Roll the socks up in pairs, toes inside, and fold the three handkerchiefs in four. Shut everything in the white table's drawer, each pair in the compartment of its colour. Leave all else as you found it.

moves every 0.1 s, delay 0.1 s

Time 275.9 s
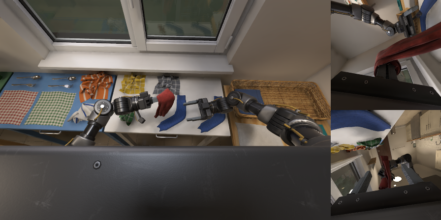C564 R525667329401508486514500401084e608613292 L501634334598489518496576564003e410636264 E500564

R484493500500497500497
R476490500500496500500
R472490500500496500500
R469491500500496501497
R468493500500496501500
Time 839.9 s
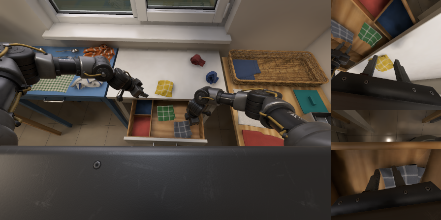C564 R539709331500600499518499402035e587608310 L468665360540588526445500584046e390571322 E500564

R499497492495505500519
R498497492495505500500
R498498491495505500511
R497498490494505500500
R497498491494505500516
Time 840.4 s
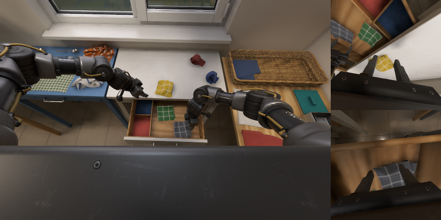C564 R538708326500599490509490401071e585608310 L468665360540588526445500584046e390571322 E500564

R496499490494505500500
R496499490495505499518
R495499490495504499500
R495499490494504499509
R496500491495503499500
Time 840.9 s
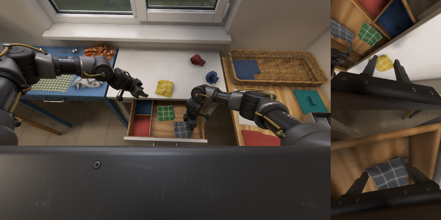C564 R535707321499598480501480402110e582610310 L468665360540588526445500584046e390571322 E500564

R496500494497503500500
R498500496
hold
hold
hold
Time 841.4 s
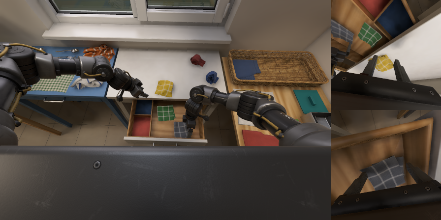C564 R534707319499597476497476403110e581610309 L468665360540588526445500584046e390571322 E500564

hold
R501500500498500500500
R502500500497500500500
R502500500497500500500
R502499499496500500500
R502499499496500499500
